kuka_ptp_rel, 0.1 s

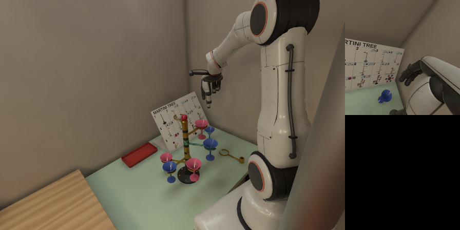R joints 24 9 110 -19 28 11, 624 -244 353, 2 -1 -100, 85 -52 3, 80, tips 22 16 176, 34 117 178, 9 117 178, -14 57 94, -30 56 84. Torso joints 576. Base. Camera -106 367 790, 78 -41 -48, -51 -86 -9

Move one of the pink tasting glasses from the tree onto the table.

PTP_REL {A1 -2.49, A2 -2.62, A3 3.07, A4 -6.52, A5 1.84, A6 9.19}
GRIP(79.6)
